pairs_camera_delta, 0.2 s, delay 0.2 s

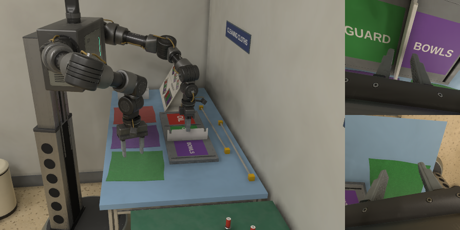R -156 146 1344, -2 91 41, -92 15 -37, 60. L 77 63 1734, -2 91 41, 12 41 -90, 33. Base. Camera 1662, 1 -91 -41

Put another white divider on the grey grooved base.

R: position x=+0 y=+0 z=+0 | L: position x=-30 y=-49 z=+35 rotation rx=+0.1 ry=-0.1 rz=+0.2 | base forward=+0 left=+0 turn_left=+0.0
